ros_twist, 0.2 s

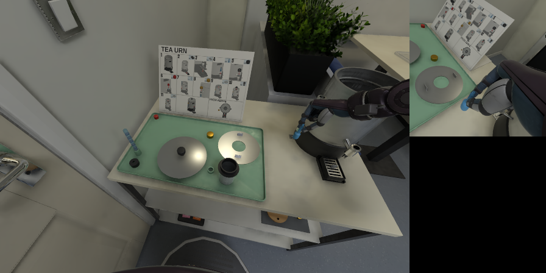R 488 -207 202, -12 29 -95, 89 45 2, 0, tips 14 30 104, 14 45 106, 5 36 57, -8 35 50, -18 34 46. Base. Head 11 50. Camera 126 12 526, 63 13 -76, 19 -98 0

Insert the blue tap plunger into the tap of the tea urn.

twist: {linear: {x: -0.023, y: -0.161, z: 0.042}, angular: {x: 0.00, y: 0.03, z: -0.71}}
gripper: {position: 0.000}
thumb: {thumb_x: -0.005, thumb_y: -0.010, thumb_z: 0.005}
index: {index_x: 0.000, index_y: 0.000, index_z: 0.000}
middle: {middle_x: 0.000, middle_y: 0.005, middle_z: -0.007}
ring: {ring_x: 0.000, ring_y: 0.000, ring_z: 0.000}
little: {little_x: 0.000, little_y: 0.000, little_z: 0.000}
cmd_vel: {linear: {x: 0.000, y: 0.000}, angular: {z: 0.00}}
head: {pan: 0.00, tilt: 0.00}
